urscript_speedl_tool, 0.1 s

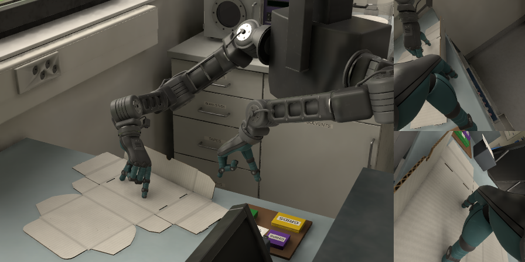R -188 847 1399, -27 94 -21, 60 0 -80, 73, tips 14 -13 122, 15 105 124, 6 44 74, -10 40 66. L 104 795 1365, 13 99 -7, 88 -14 -45, 70, tips 15 12 123, 16 -102 125, 6 -44 74, -10 -40 66. Base. Camera 859, 0 43 90, 100 1 0

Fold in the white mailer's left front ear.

speedl(in_tool([0.000, 0.000, 0.000, 0.00, 0.00, 0.00]), a=5) # right
rq_move(101) # right
set_thumb([-0.012, -0.001, 0.000]) # right
set_index([0.000, 0.000, 0.000]) # right
set_middle([0.000, 0.000, 0.000]) # right
set_ring([0.000, 0.000, 0.000]) # right
speedl(in_tool([-0.034, 0.011, 0.106, 0.00, 0.00, 0.00]), a=5) # left
rq_move(70) # left
set_thumb([0.000, 0.000, 0.000]) # left
set_index([0.000, 0.000, 0.000]) # left
set_middle([0.000, 0.000, 0.000]) # left
set_ring([0.000, 0.000, 0.000]) # left
set_base([0.000, 0.000, 0.00])
